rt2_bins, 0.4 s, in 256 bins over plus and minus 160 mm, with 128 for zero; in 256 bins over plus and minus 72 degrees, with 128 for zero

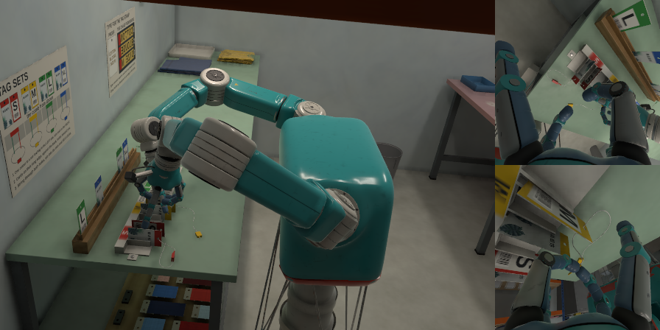R 434 -67 73, -38 19 -90, -92 3 40, 0, tips 0 -5 110, 75 0 122, 0 6 110, -76 0 122. L 440 114 181, 25 -19 -95, 97 -2 26, 24, tips 0 18 111, 97 0 108, 0 -19 112, -95 0 110. Base. Camera 218 1046 788, 1 -89 -46, -100 -5 8

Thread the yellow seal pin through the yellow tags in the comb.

0 121 118 110 113 95 135 255 128 128 128 128 128 128 128 128 128 128 128 128 127 134 132 129 132 129 207 128 128 128 128 128 128 128 128 128 128 128 128 128 128 128
